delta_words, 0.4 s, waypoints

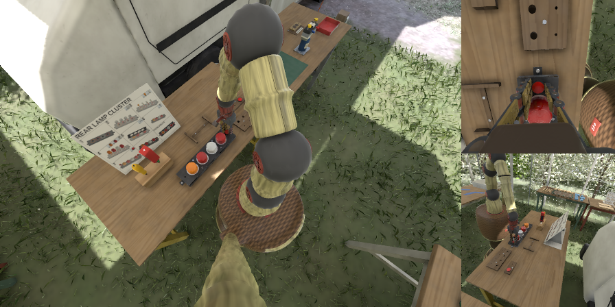R -19 844 504, 0 100 0, 77 -1 -64, 30. Base. Camera 897, 0 92 39, 100 0 0

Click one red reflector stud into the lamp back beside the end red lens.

R down 8 close 30 B500500500
